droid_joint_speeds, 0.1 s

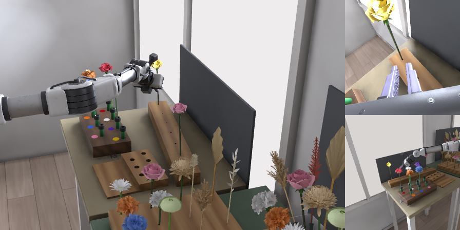R joints 5 97 -100 70 104 -33 -7, 860 464 154, 31 70 -65, 92 -38 3, 15. Torso joints 664. Camera 678 -1294 927, 13 88 -45, 99 -14 1

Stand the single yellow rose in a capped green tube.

[-0.35, -0.11, 0.05, -0.47, 0.03, -0.10, -0.04, 0.86, 0.000]
